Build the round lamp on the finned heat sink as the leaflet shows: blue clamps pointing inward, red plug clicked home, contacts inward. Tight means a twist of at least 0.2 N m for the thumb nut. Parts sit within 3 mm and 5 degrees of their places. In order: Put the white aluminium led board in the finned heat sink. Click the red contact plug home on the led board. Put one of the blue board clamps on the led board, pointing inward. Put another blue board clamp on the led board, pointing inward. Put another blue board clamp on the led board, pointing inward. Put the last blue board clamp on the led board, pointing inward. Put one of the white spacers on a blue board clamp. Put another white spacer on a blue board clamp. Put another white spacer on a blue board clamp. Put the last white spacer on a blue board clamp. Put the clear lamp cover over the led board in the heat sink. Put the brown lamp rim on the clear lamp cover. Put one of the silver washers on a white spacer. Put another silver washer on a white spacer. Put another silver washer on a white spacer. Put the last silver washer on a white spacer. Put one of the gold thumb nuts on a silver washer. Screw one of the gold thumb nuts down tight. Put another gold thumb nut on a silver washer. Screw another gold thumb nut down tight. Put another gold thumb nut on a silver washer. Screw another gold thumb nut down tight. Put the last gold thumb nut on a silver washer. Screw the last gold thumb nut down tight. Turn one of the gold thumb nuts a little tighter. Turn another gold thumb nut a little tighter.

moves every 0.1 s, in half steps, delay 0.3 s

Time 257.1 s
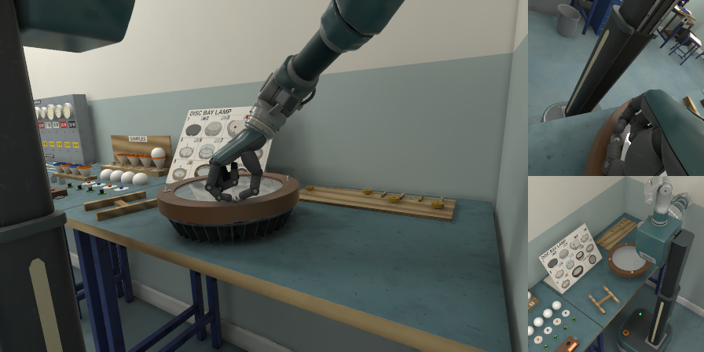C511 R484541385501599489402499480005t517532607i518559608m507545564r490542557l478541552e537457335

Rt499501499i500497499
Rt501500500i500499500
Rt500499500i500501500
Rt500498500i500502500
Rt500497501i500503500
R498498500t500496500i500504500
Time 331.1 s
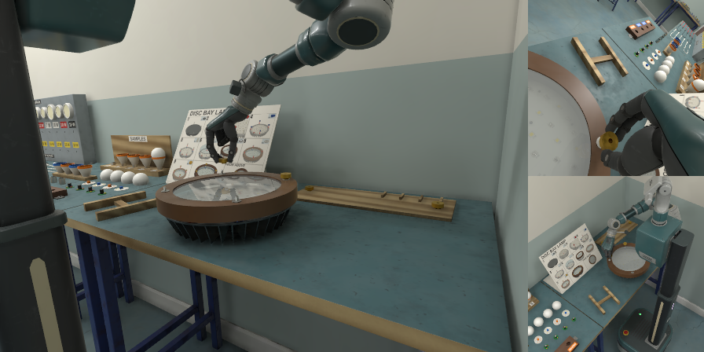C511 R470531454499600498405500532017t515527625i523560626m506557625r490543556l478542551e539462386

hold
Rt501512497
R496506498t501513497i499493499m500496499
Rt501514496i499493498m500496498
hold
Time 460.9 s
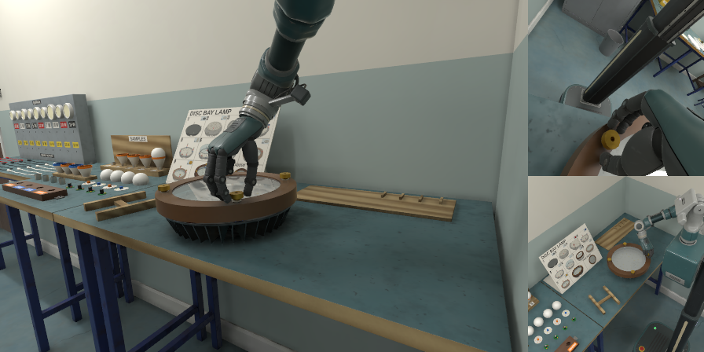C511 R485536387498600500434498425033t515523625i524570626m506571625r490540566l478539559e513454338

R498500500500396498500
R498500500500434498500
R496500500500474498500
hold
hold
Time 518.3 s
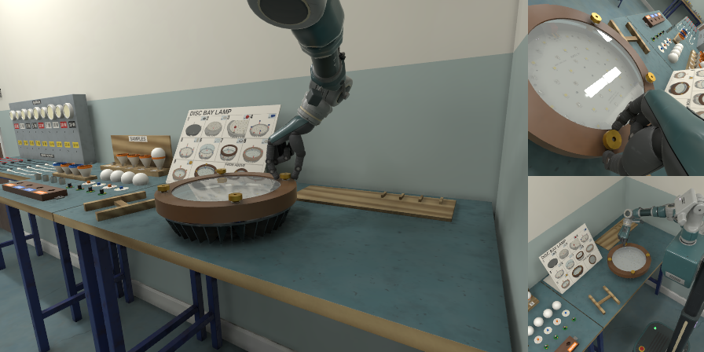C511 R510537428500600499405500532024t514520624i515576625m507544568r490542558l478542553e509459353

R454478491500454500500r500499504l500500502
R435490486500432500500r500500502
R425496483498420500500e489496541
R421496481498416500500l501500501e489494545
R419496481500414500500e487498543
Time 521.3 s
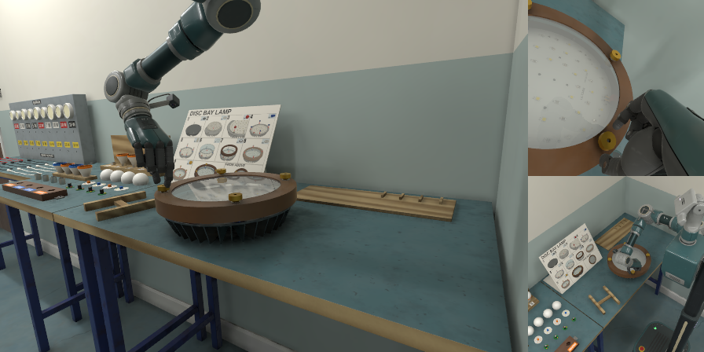C511 R443535412499600498566499425023t515521624i515573625m507544574r490540566l479539560e486450396

hold
hold
hold
R498500500
R498502502
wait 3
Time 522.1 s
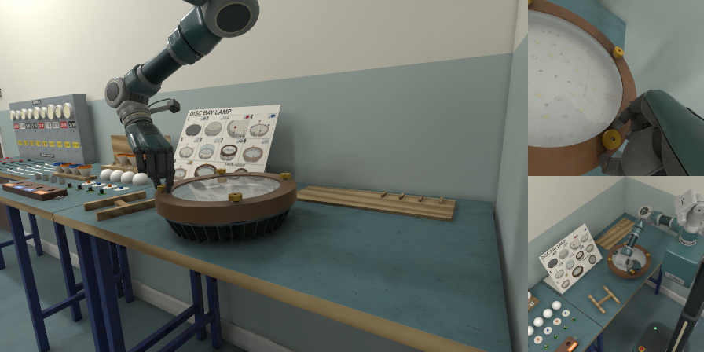C511 R443537412499600499566499425023t515521624i515573625m507544574r490540566l479539560e486451396

R498498498t500504500i500496500
R498496498
Ri500496500
Rt500503500i500496500
Rt500503500i500496500
Rt500503500i500498500
Rt500503500i500501500
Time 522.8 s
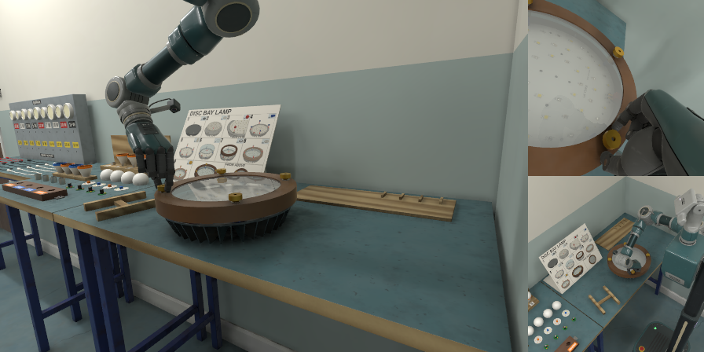C511 R443537412499600499566499425017t515524624i515569625m507544574r490540566l479539560e486451396

Rt500503500i500501500
Rt500503500
Rt500503500
Rt500503500
Rt500499500i500498500
Rt501514495i502483495m499500499r500500499l500501498
Rt503529488i505469488m500500497r500500497l500500497
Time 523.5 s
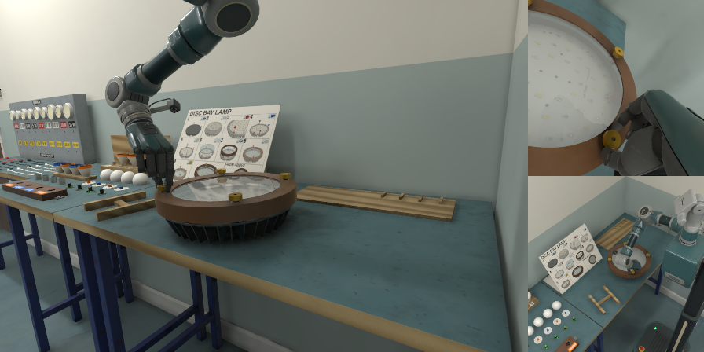C511 R443537412499600499566499425012t515529624i515569626m507544574r490540566l479539560e486451396

Rt505539481i507461481l501500497
Rm500500497r500500497l501500497
Rt504535484i506466484m500500497r500500497
Rt503534483i506466483m500500497l501500498
R494500496500504500500t503536482i506464482m500500497r500500497l500500498
R494502494500516500500m500500497l500500498
R494504494500530502500m500500497r500501497l500500498
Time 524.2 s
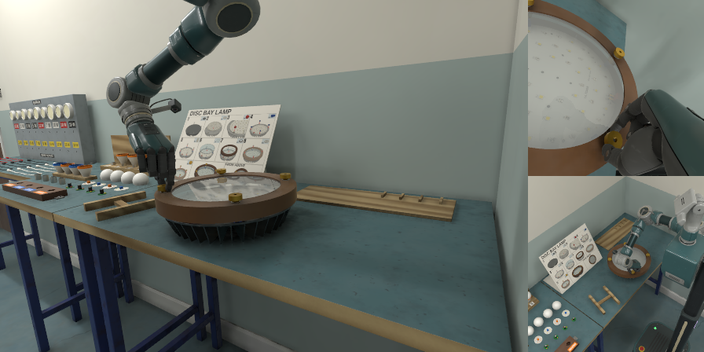C511 R444537413500600499566499425006t517533623i516564625m507544569r490540562l479539555e486451396

R494504494498536502500
R492502494498536502500t503536481m500500497r500501498l500501498
R492502496500524500500
hold
Rm500501499r500501499l500501499
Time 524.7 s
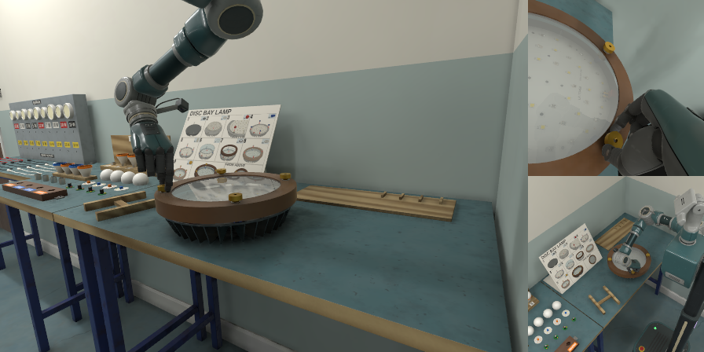C511 R444537412500600499549499413006t517533624i516563625m507544565r490541558l479539553e488453394

hold
R492504496500502502500
R492504494500514502500r499501499l500501500e502502498
R490506493498528502500
R490504493498534502500
R490502493500536502500
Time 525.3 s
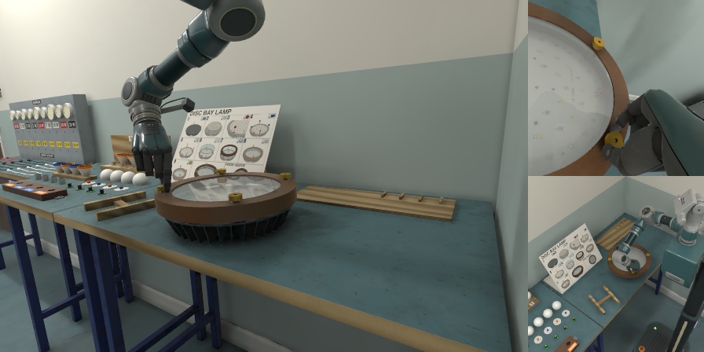C511 R444537413500600499541499409006t516533623i517564625m507545562r490542557l478541551e489453393

R490504495500536500500
R488504495500534500500
R488502495500522502500
hold
hold
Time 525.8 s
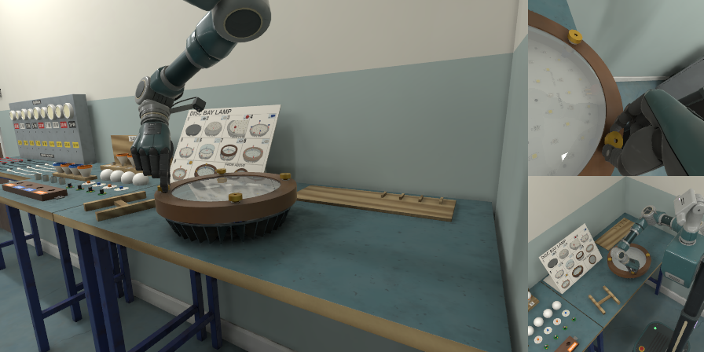C511 R444537412500600499512499401006t516533623i517564625m507545562r490543556l478542551e492455389

R488504495500510500500
R486506495500522500500
R486504495500526502500
R488502497500524502500e509502489
R488504497500516502500
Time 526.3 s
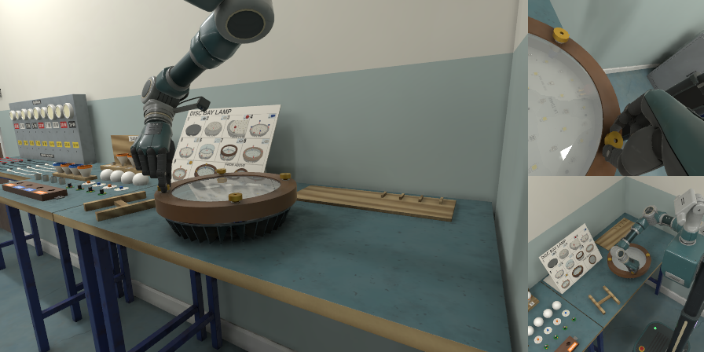C511 R444537412500600499501499400007t516532623i517563625m507545562r490543556l478542551e493456388

Rt505537481i505466482
hold
hold
R486504497500516502500
R484504497500530502500
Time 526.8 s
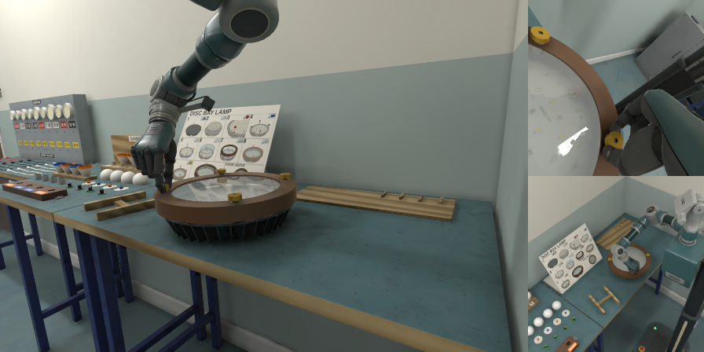C511 R444537412500600499487499401007t515532623i517563625m507545562r490543556l478542551e494456386

R486504497500536502500
R488502499500536502500
R490502499500536500500t507537481i505467483
R490502499500534500500
R488502499500522502500
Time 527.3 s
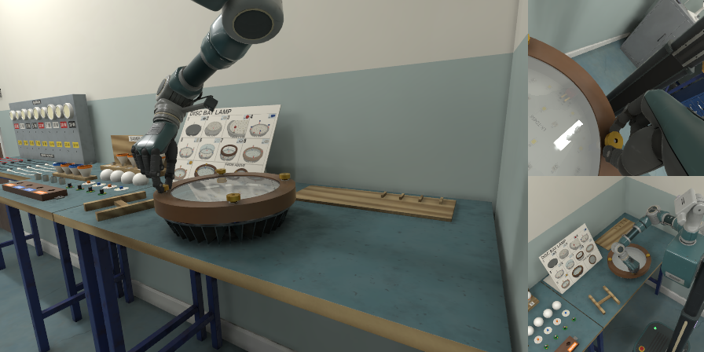C511 R444537412500600499464499407007t514532623i517563625m507545562r490543556l478542551e497457382

hold
Rt509538480
R490502499
Rt506529488i504474489
R492500499t501511497i501491497
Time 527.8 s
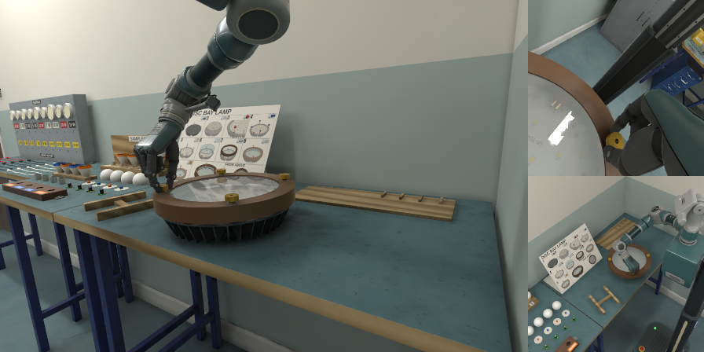C511 R443537412500600499451499413006t515532623i516563624m507545562r490543556l478542551e499458379

Rt498500500i500501500e502494500
R494498500t498499500i500501500
R496498500t499499499i500502500
R498498500500496500500t499499499i500502500
R498498500500486500500t500494499i500506500m500500502r500499501l500499501
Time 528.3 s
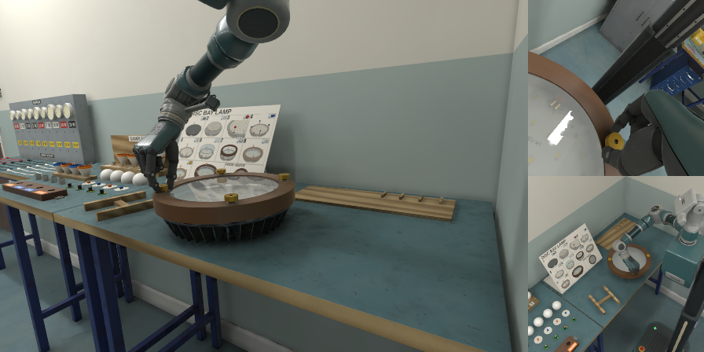C511 R443537412499600499450499413011t515529624i516565625m507545562r490543556l478542551e499457379

R496500500502450500500t500491500i500510500m500499506r500497503l500500503
R496500500502422500500t500493501i499507501m500498507r500498506l500499504
R496498500500440500500i499502501m500499507r500500505l501497504e474490538
Rt500500501m500500506r500500503l501498505
Rr500500502l501500503
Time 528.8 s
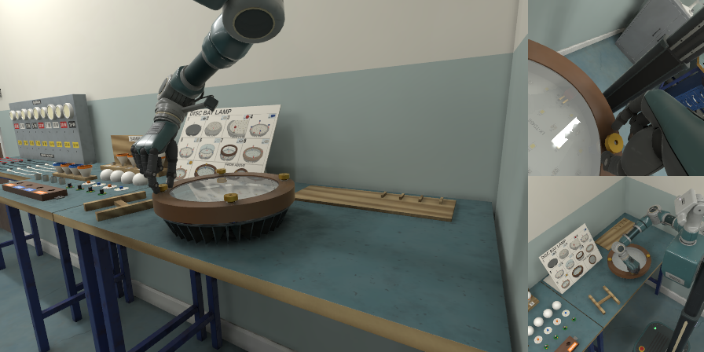C511 R443537412499600500481499402022t515521624i516574625m507544568r490540559l478541553e495457385

Rr500500502l500501503
Rr500500502l500500502
Rr500500502
Rm499500501r500500502
Rl501500500
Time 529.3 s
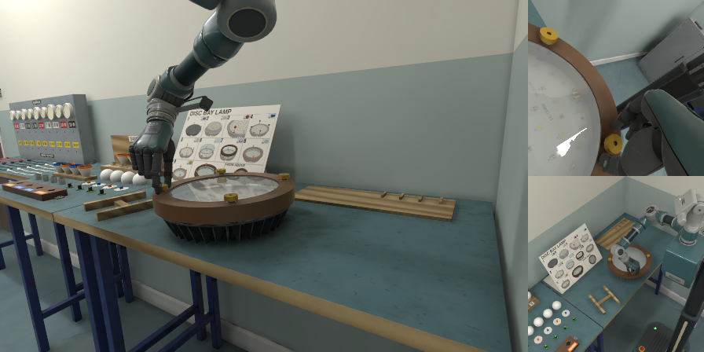C511 R443537412499600499491499400022t514521625i515573626m507543573r490541564l478540559e494455386

Rm500500501
hold
R498494500
R496482500
R496472500
R498472500
R498478500
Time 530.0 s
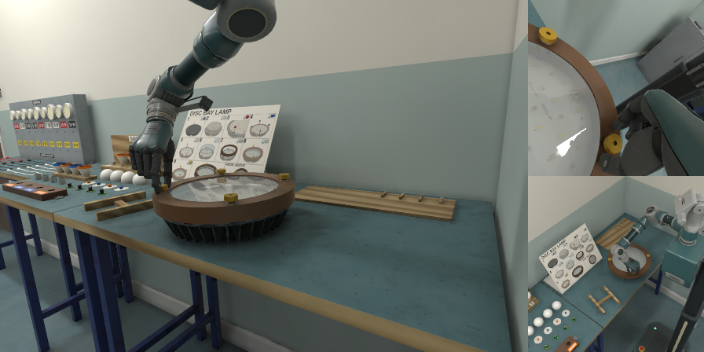C511 R443536412499600499491499400022t514521625i515573626m507543574r490541566l479539559e494455386

hold
hold
hold
R496496500500486498500t501499500
R496492500500472498500
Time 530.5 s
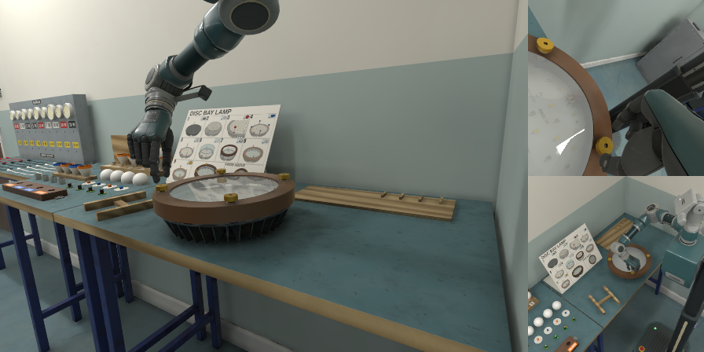C511 R443531412499600499491499400022t514521625i515573626m507543574r490541566l479539559e495453386

R494492502500456500500
R494492502500444500500e478484531
R494492502500436498500e476476535
R494492502500432498500
R494494502500438498500
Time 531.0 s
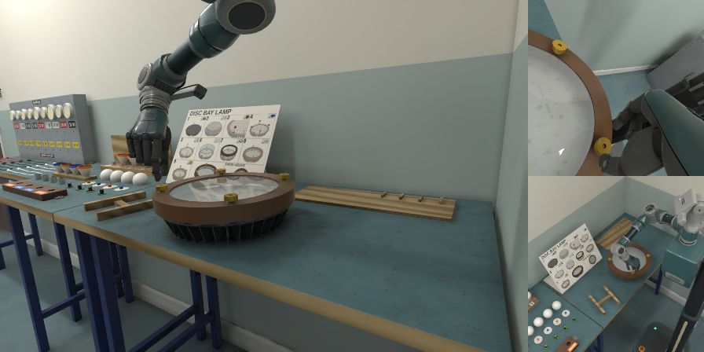C511 R443530412499600499516499401023t515521625i515573626m507543574r490541566l479539559e492450391

R496498500500450498500
R496508500500468498500
R496516500500484500500
R496514500
hold
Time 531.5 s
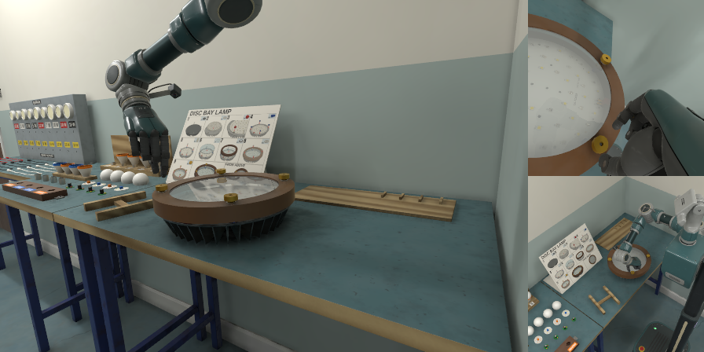C511 R442528413500600499564499423023t515520625i515573626m507543574r490541566l479539559e487447397

hold
hold
R498512498
R498524500
R498528500
